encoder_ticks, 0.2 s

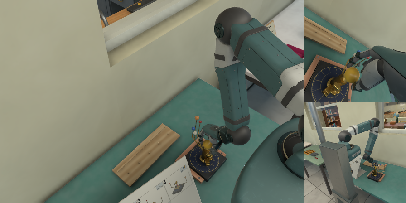R joints 20 75 134 -66 0, 358 -95 151, 0 0 -100, 94 -35 0, 12, tips -3 27 124, 34 63 125, 6 45 70. Torso joints 953. Base. Camera 94 458 1062, 49 -46 -74, -71 -71 -3
2280,2903,3569,1300,2049,12,-3,27,124,34,63,125,6,45,70,953,0,0,2048

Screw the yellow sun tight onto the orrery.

2281,2903,3569,1300,2049,0,4,33,125,28,55,124,6,45,70,953,0,0,2048
